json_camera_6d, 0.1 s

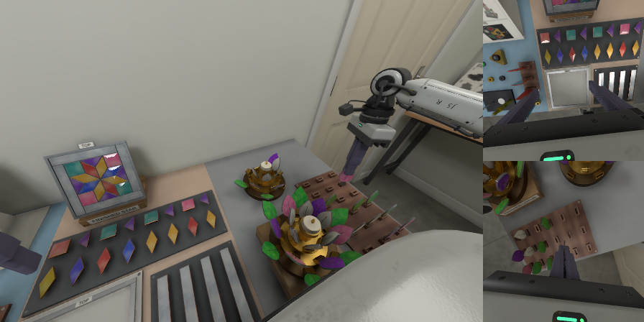R 348 31 523, -2 84 55, 12 -54 83, 2. L -366 165 206, 0 75 66, 90 -29 34, 128. Base. Camera 478, 0 -75 -66
{"right": {"position": [0.348, 0.031, 0.523], "rotation": [-0.992, -0.083, 0.092, 0.123, -0.540, 0.833], "gripper": 0.002}, "left": {"position": [-0.366, 0.165, 0.206], "rotation": [-0.446, -0.589, 0.674, 0.895, -0.293, 0.336], "gripper": 0.128}, "base": [0.000, 0.000, 0.000]}

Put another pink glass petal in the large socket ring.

{"right": {"position": [0.312, 0.023, 0.526], "rotation": [-0.886, -0.306, 0.349, 0.451, -0.394, 0.801], "gripper": 0.000}, "left": {"position": [-0.366, 0.164, 0.206], "rotation": [-0.446, -0.589, 0.674, 0.895, -0.294, 0.336], "gripper": 0.128}, "base": [0.000, 0.000, 0.000]}
